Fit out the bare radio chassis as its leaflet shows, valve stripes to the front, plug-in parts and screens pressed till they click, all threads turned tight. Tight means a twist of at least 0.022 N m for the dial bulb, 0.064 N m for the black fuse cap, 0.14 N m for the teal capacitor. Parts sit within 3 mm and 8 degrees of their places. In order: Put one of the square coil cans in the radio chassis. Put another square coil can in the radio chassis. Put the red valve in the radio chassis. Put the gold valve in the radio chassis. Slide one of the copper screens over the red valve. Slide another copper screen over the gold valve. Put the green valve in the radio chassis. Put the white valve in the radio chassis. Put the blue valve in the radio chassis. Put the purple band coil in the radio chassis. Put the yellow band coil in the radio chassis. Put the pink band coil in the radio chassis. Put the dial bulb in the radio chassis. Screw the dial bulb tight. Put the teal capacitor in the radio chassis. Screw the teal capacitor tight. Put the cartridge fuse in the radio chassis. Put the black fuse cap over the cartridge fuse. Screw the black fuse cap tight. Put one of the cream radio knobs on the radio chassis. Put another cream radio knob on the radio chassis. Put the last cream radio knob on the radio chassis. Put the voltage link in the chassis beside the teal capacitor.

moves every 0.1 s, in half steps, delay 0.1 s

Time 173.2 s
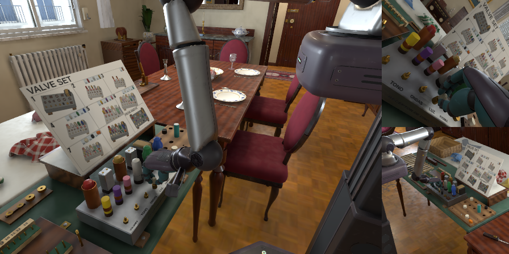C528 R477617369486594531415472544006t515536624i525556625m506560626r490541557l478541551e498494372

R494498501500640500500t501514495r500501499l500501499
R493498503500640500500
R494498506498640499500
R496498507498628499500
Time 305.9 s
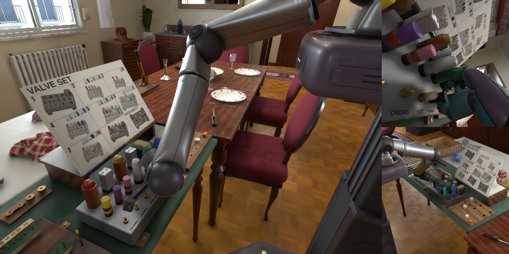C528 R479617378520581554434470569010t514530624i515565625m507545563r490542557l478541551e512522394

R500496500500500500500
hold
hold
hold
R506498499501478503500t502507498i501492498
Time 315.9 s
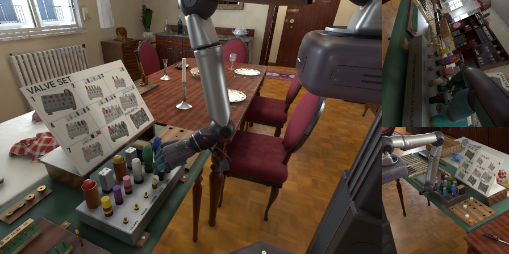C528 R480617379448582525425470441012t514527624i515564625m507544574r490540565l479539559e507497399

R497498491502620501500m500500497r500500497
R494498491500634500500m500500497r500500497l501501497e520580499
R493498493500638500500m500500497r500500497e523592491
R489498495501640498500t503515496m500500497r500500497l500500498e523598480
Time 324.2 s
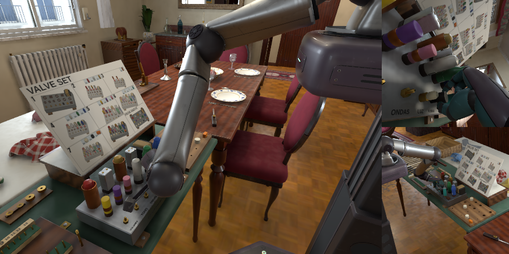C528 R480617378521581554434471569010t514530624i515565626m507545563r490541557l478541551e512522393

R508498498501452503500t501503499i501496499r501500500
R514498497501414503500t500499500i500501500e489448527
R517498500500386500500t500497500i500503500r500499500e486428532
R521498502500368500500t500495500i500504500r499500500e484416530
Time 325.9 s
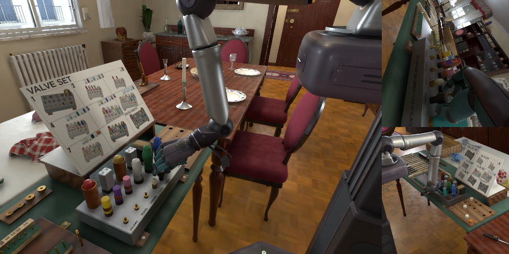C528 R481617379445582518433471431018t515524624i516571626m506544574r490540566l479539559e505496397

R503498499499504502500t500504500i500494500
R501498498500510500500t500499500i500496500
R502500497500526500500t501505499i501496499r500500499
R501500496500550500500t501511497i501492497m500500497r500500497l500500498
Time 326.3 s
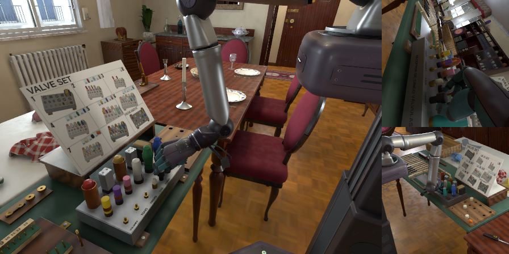C528 R481617379445581519432470433013t515526625i515566626m506544574r490540566l479539560e506497397

R500500493499582502500t502516496i502488496l501500497e515536517
R498500489502610501500t502514496m500500497r500500497
R495500489500628500500t502515496i502488496m500500497r500500497l501501498
R492500490501636498500m500500497r500500497l501500498e521584495
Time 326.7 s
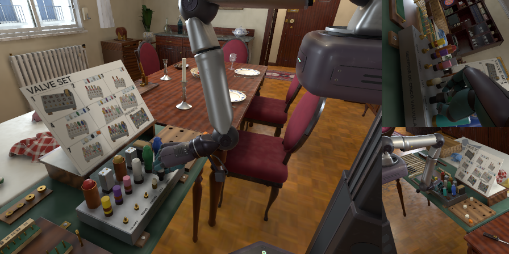C528 R480617378456581538412469464011t515528624i516564625m506544571r490540563l479539557e507501399

R490498493501638498500i501488497m500500497r500500497l500500498e522592486
R488498497501636498500e522594474
R490498500501618498500t504514496m500500497r500501497l500500498
R492498502501594498500
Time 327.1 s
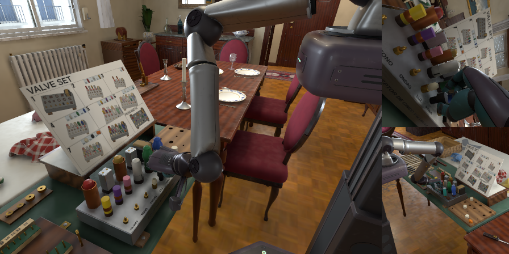C528 R480617378495581558411470535011t514528624i515564625m506544567r490540560l479540554e511515398

R496498502500558500500m500500497r500501498l500501498
Rt502509498i501492498m500501497l500501498
Rt502505499i501495499m500501498r499501499
Rm500501500r499502500l500501500
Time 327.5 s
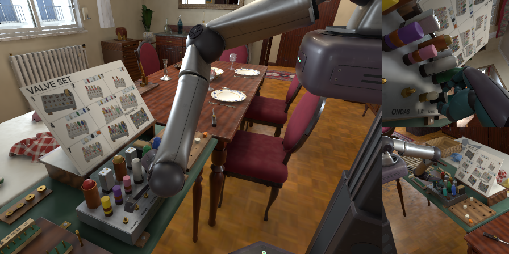C528 R479617378520581555433470568011t515529624i515565625m506544564r490541557l478541552e512522393

Rm500500501
R503498499500500500500m500500502
R504500501500488500500t501503499i500497499m500500501
R508500498500468500500t500501500i499500500m500500499r500499500
R513500499500434500500t500498500i500502500
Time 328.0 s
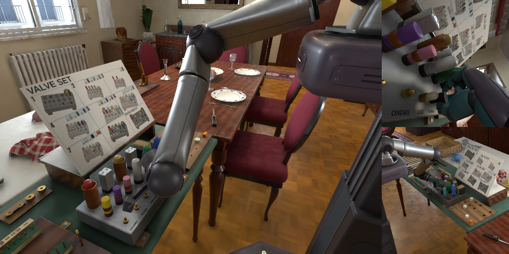C528 R479617378520581555433470568012t515528624i515566626m506545564r490543557l478542552e512522393

R517498500501402503500t500495500i501504500e489440531
R521498502500378500500t500496500e485422533
R523500506500366500500i500502500m500500502r500500501l500499501e484414528
R522500507500360500500m500499506r500498503l501498503e482412517
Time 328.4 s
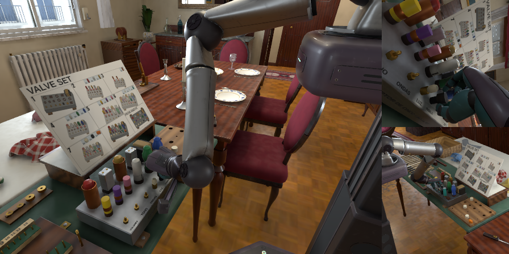C528 R480617378492581558410469530018t515524624i516569626m506545563r490542557l478542552e510514397

R517500511498358499500m500500506r500499506l500499502e483416508
R514500512499370497500m500500506l501498503
R509498511499392497500m500500502r500500504l501498503
R506498509499424497500m500500502
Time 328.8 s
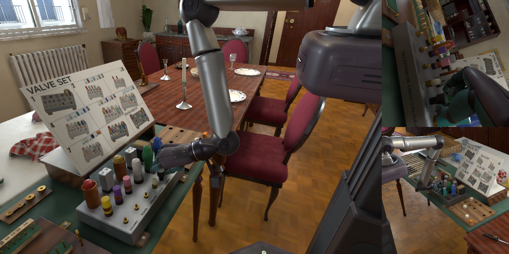C528 R480617378456581540412469465018t515524624i516570626m507544569r490540562l478540555e507500399

R504498505m500500502r500500502l500500502
R502500501500482500500
Rm500500502
R500498500500498500500l500501501
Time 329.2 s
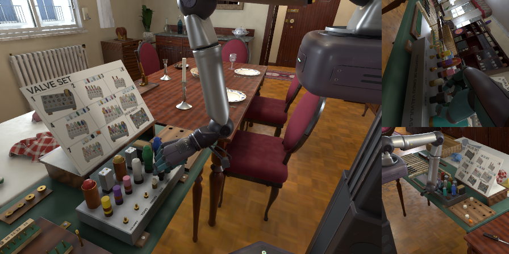C528 R481617379445581519433470432018t515524624i516570626m507544572r490540565l479538558e506497398

Rm500500502
hold
Rt500504500i499494500l501500501
R502498501500502500500
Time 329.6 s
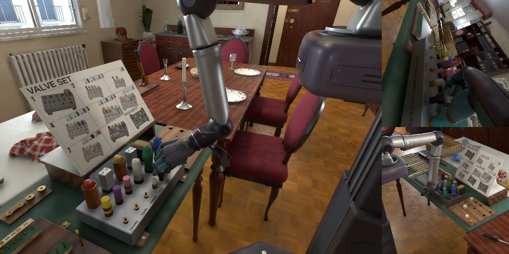C528 R481617379445581518434470431018t515524624i516570626m507544574r490540566l478539559e506496398

Rt500504500i500494499
R503500499500504500500t500499500i501496500
R503500499499510502500t500507498i501491497m500500499l500500499
R504500498499528502500t501516496i502483495m500500497r500500497l500500497
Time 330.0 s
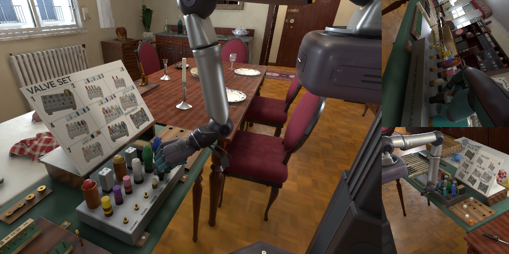C528 R480617379445582519433471432014t515526624i515565626m507544575r490540566l479539560e506496398

R503500495499550502500t502523493i504477491
R500500493500582500500i504478492m500500497r500500497l501500497
R498500492500610500500t504521493i504478491m500500497r500500497l501501498
R497498491500628500500i503478492m500500497l501501498
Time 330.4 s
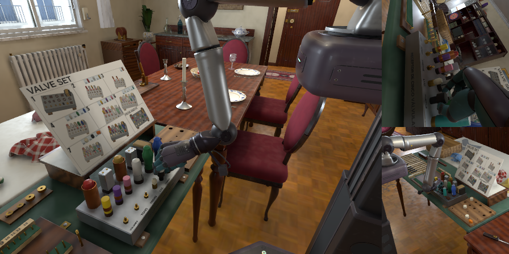C528 R480617378450581531419469450010t513528624i516563625m507544571r490540563l479539557e507499399

R494498491501636498500t506522493m500500497r500500497l500500498e521584495
R492498494501638498500e521592483
R492498497501636498500t509522493i503480493m500500497r500501497l500500498e522594474
R493498500501618498500e517580468
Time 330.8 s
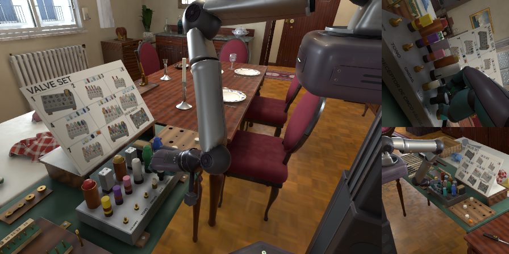C528 R479617378484581556406469517009t510528624i516561625m507544568r490540560l479540554e510511399

R496498502501594498500t513523493i501482493m500500497r500501498l500501498
R500500507501560498500
Rt509519493i501481492m500501498r500501499l500501499
hold
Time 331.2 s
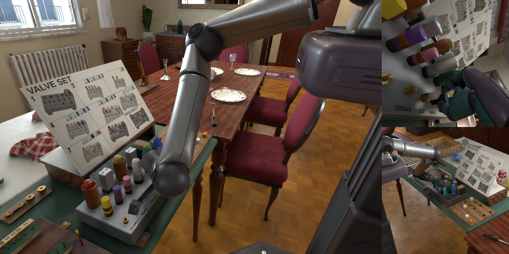C528 R478617377517582555430470565005t515532623i517560625m507544564r490541557l478540552e512522394

Rt502516495i502480493m500501499r500501499l500501499
hold
Rt498516495i501480492r499501499
Rt499508497i500490496r500501500
R512500511500498500500t501500500i500500499r500500501
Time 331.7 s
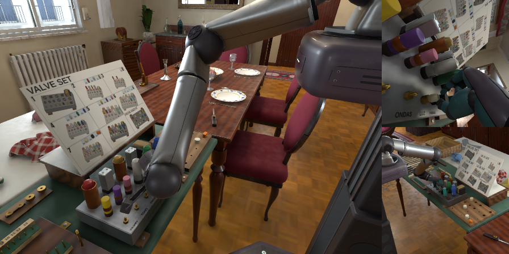C528 R478617377520581554433470569002t519535623i519559625m507545563r490542556l478542551e512522393

R513502509500488500500t500498500i499502500
R513500509502476501500t500496500i500503500r500499500
R514502507502458501500t498492500i499506500m500499503r500499502l501499502
R514502507502438501500t495489501i498507500m500499506r500498503l500499503
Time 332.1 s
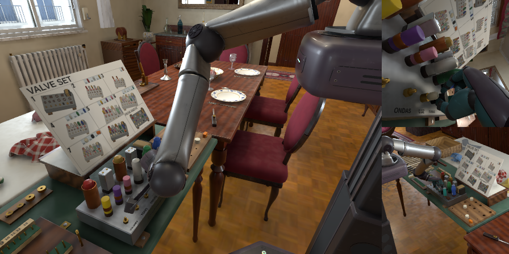C528 R479617377517582555430471565006t521533623i519563625m507545563r490542557l478542551e512521394

R509500504502430501500t494490501i496506499r500499506l501498506e493458524
R506498502500436500500t497497501i496503500m499500506
R504498501500454500500i498500500m499499505r500500503l500500503
Rm500500502r500500502l500500502
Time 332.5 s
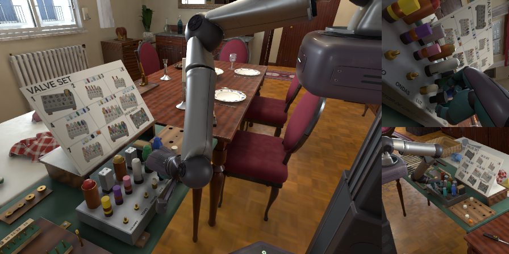C528 R480617378497581558412470537021t515522624i515571625m506544570r490540562l479539556e511515398

Rm500500502r500500502
Rm500500502r500500502l500500502
Rr500500502
Rl500500501
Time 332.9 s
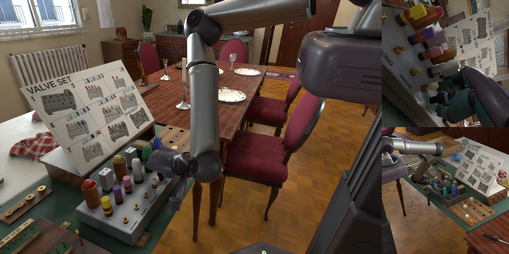C528 R480617378491581558408470527019t515523624i515571625m506543574r490540565l478540559e510513398

Rt500504500i500495500
hold
Rt500504500i500495500
Rt500504500i500495500
Rt499499500i500495500
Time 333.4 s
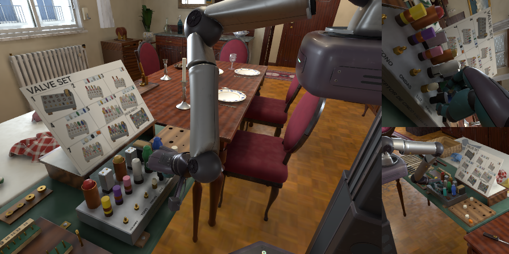C528 R480617378491581558408470527013t515526624i515566625m506543574r490540566l478539559e510513398

Rt500504499i501496499
Rt501513496i502488496m500500498r500500498l501500498
R504500501t502522494i503481493m500500497r500500497
R504498501500502500500t502523493i503480492m500500497l501500497
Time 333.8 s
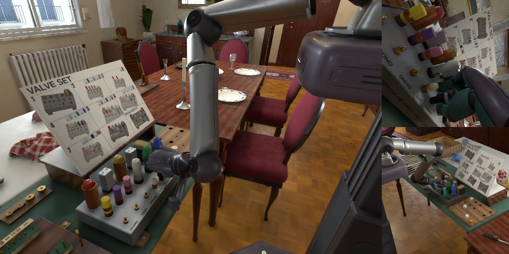C528 R480617378491581558408470527011t515527624i516564625m506543574r490540565l479539559e510513398

R502498501500514500500i503479492m500500497r500500497
R499498502500528500500i503478492m500500497r500500497l500500498
R497498501500540500500m500500497r500500497l500500498
R497498501500544500500m500500497r500500497l500501498
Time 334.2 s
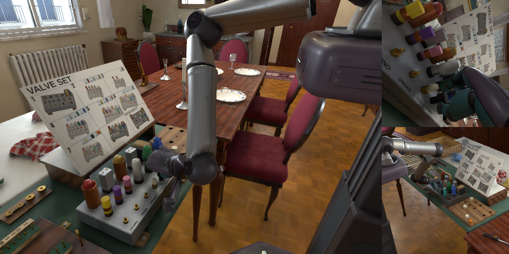C528 R479617378496581558411471535010t514529624i515563625m506544569r490540561l479540555e510514398

R499498502502546501500
R499498502502546501500t506522492i504480492m500500497r500501497l500501498
R499496502502546501500
R501496503500544500500m500500497l500501498e509530487
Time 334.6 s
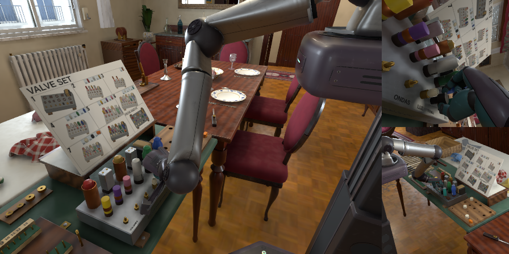C528 R479617378509581558421470554009t511529624i516562625m506544566r491540558l479541553e511519395

R502498501499532502500t509523492i501481493m500501498r499501499
hold
hold
R506496499500502500500t511524492r500502499
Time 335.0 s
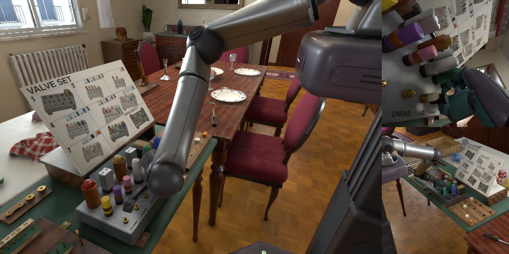C528 R479617378520581555434470569010t510529624i517562625m506545563r490542557l478542551e512523394

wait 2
Rt506512497i500490497r500499500
Rt499500500i500499500
Rt499498500i500502500
Rt499496500i500503500
Rt501493500i500506500m500499503r500499502l500499501
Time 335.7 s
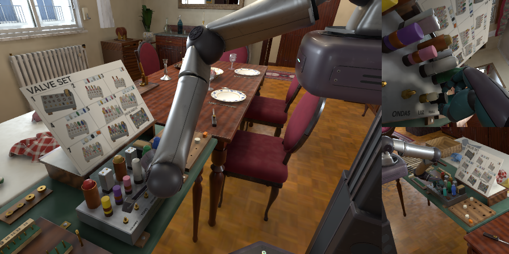C528 R479617378520581555434470569012t510527624i517565625m506545563r490542556l478542551e512523393

Rt503495500i499507500m500500506r500497503l500498504
Rt504497500i499506500m500500506r500499506l500499503
Rt503500500i499501500m500500506l501499505
R502486501m500499505r500499503
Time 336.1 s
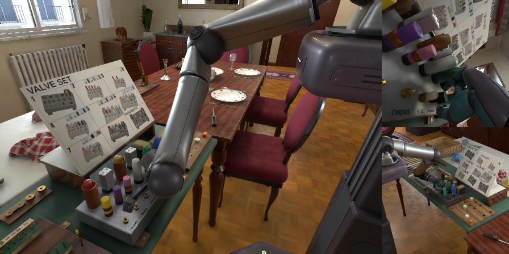C528 R479617378520581555434470569022t513521624i516572625m506544568r490540560l478540554e512523393

R502464501r500500502l501499504
R503430507m500500502r500500502l500500502e488446525
R509400516r500500502e473402525
R518394541493496503500r500500502l500500501e480374547
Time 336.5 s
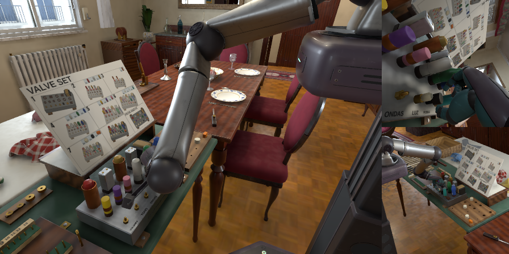C528 R479612378520581555434470569021t514522624i515572625m506543573r490540564l479539559e512520395

R533410576485488504500e511368587
R549444610477480506500e555386626
R561480631471476507500
R565508636468474508500
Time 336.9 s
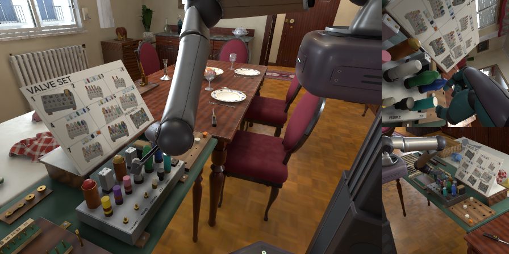C528 R483598388515585550431473567021t514522624i515572625m506544574r490540566l479539560e512500407

R565524636467474506500e613428618
R563530635466474504500e626430610
R563532635466474504500e634434598
R562532634466472504500e637442583
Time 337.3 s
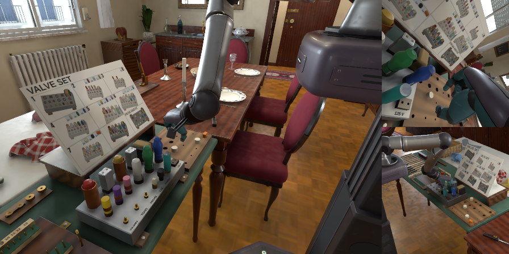C528 R492601410506593535422482560021t514522624i515572625m506544574r490540566l479539560e529487428

R562534634466472504500e645456571
R560538632466472501500e645474560
R558546631466474501500
R554558624468476500500
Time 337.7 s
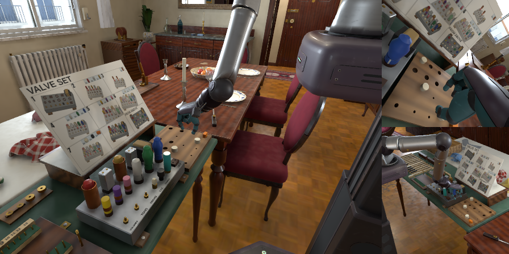C528 R501607431500599517414491550021t514522624i515572625m506544574r490540566l479539560e552479441

R549578610474480499500
R538586583484486499500
R525586553
R513566523497498501500
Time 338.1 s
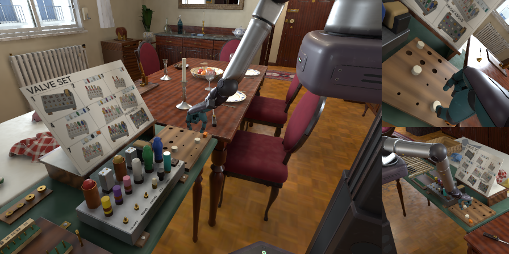C528 R509618449500600501408499539021t514522624i515572625m506544574r490540566l479539560e573487447

R504538508
R502514501
hold
hold
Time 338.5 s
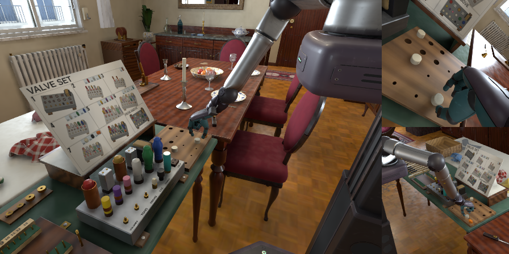C528 R511627453500600500408500538021t514522624i515572625m506544574r490540566l479539560e578497446

hold
hold
R499498497
R498498496
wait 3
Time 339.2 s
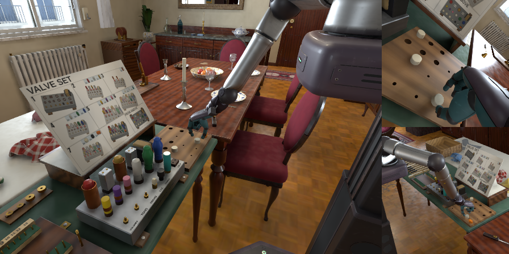C528 R510627453500600500408500539021t514522624i515572625m506544574r490540566l479539560e578497446

R502510497
R502522497
R502530497
R501528498
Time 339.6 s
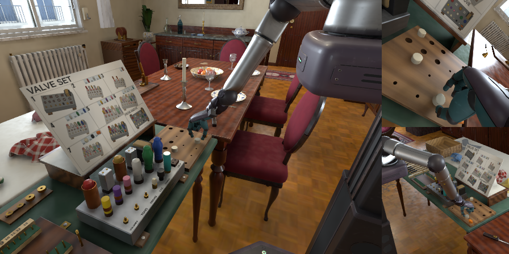C528 R510629452500600500408500539021t514522624i515572625m506544574r490540566l479539560e578498446

R501518498
R501510498
hold
hold
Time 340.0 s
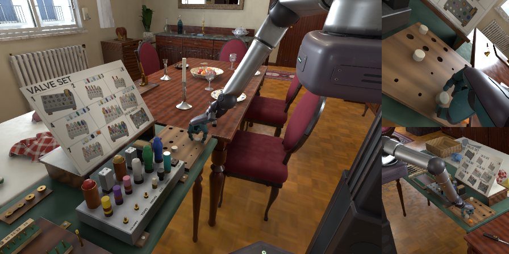C528 R510632452500600500408500539021t514522624i515572625m506544574r490540566l479539560e578503446

hold
Rt501504500i500495500
hold
Rt501504500i500495500
Rt500503500i500497500
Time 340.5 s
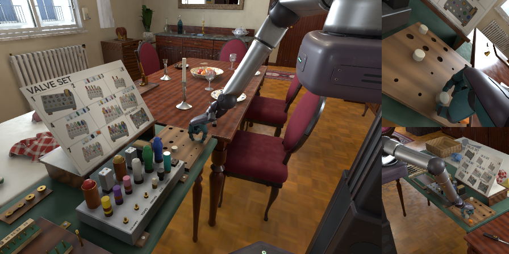C528 R510632452500600500408500539015t515525624i515567625m506544574r490540566l479539560e578503446

Rt500501500i500499500
Rt500506499i501492498m500500499r500500499l500500499
Rt501513497i502486496m500500497r500500497l501500497
Rt501508498i501491498
R501494498t501509498i501491498m500500497r500500497l501500497
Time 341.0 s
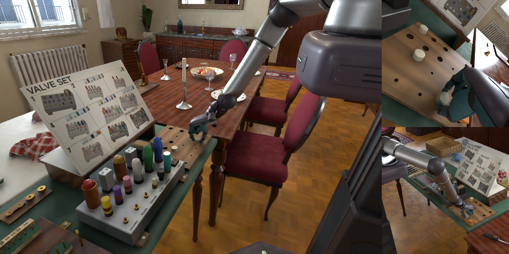C528 R510632452500600500408500539012t515527624i516564625m507544572r490540564l479539559e578503446

R501478498m500500497r500500497l501500497
R501456498m500500497r500500497
R501424496i501492498m500500497r500500497l500500498
R498398489500498500500
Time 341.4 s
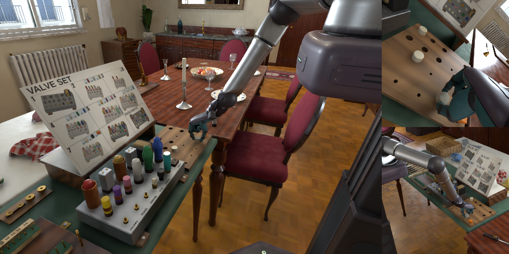C528 R510630453500600500408500539012t515527624i516564625m507544568r491540560l480539555e578500446

R490384472t500507498i500493498m500500497r500501498l500501498
R480384448500496500500t501508498m500500497e465380495
R467402417500492500500t501509498i501491498r499501498l500501498e446398487
R457422396500488500500t501511498i502489497m500501498r499501499e429420481
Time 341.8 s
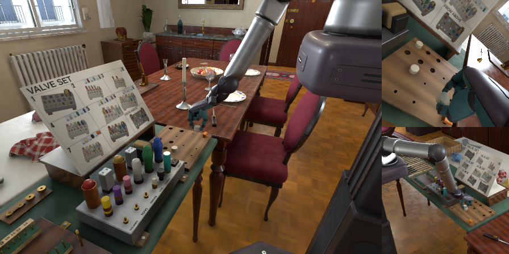C528 R509613449499600500407499538012t515527624i515564625m507544565r491540558l479540553e574482447

R451448380498486499500t501512497i502488496l500501499e415444476
R448464373498486499500t501513497i502487496r500502499e404462471
R447476368500486500500t501511497i502489497l500501499e403480468
R447478368500484500500t501507498i501494498e402486463
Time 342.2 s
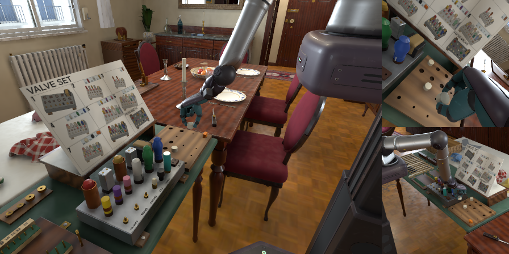C528 R501602431500600500405500531011t515528624i515564625m507545563r490541557l479541551e561471443

R447480368500484500500t500504499i500496499m500500501l500500501e401490457
R446480369500484500500m500500502r500500501e400488452
R444480368500486500500t500507498i501492498m500500501e398492443
R444480368500486500500t500508498i501491498e400492437
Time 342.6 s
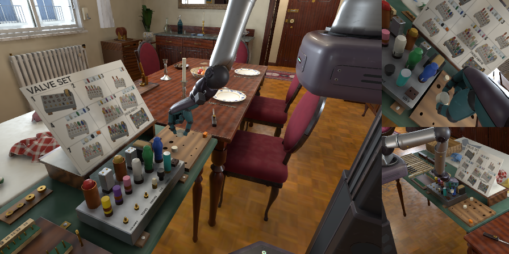C528 R492599410500600500403500523012t515527624i515565625m507545564r490542556l478541552e545468436

R444480368500484500500m500500499r500501499l500500499e405492433
R447480368500484500500i501491498e406494424
R447486368500484500500t501508498e412500423
R446492369500486500500
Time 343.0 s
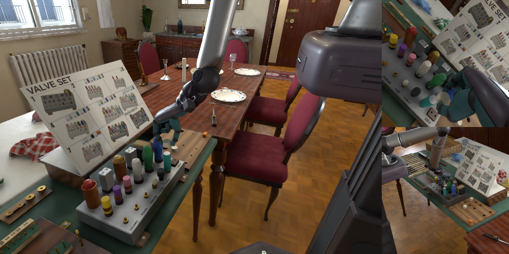C528 R483596388500600500401500514012t515528624i515564625m507545563r490543556l478541551e529467426

R449516376500486500500i501492498
R452540385500488500500t500507499
R466574412
R479594442i501493498e459604460
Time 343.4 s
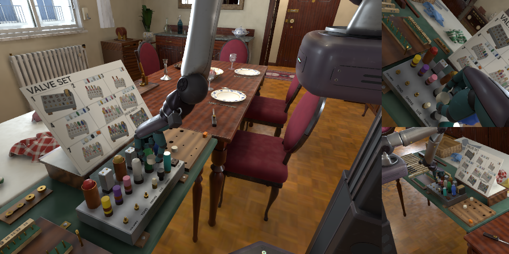C528 R474597367500600500400500506012t515528624i515564625m507545563r490543556l478541551e515470412

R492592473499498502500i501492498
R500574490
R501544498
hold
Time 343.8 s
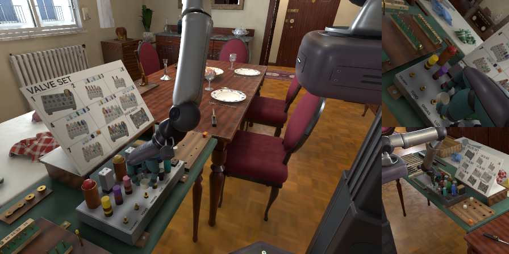C528 R471612359500600500400500504012t515527624i515564625m507545563r490543556l478541551e510485407

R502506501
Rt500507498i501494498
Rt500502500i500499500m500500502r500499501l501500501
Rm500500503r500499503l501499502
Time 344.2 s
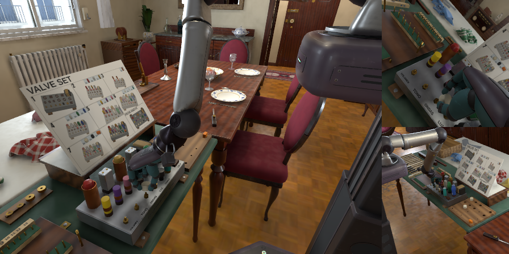C528 R471615359500600500400500504008t515530624i516561625m507545563r490543556l478541551e510488407

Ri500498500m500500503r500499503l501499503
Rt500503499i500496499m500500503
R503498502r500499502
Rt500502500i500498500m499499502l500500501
